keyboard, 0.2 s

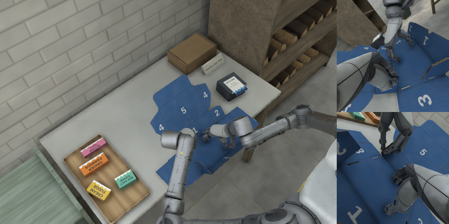R 169 1354 793, 3 100 -1, -87 3 50, 77, tips 11 4 133, 25 101 135, 6 95 134, -11 97 131. L 35 1309 754, -4 100 5, -63 1 -78, 0, tips 18 -45 132, 25 -60 135, 6 -63 133, -11 -60 132. Base. Camera 2173, -4 81 59, 100 4 0

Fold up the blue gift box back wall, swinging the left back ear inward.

R> z3 index 0 -1 1 middle 0 2 1 L> d9 f10 s5 i1 q2 j1 index -1 1 -1 middle 0 2 0
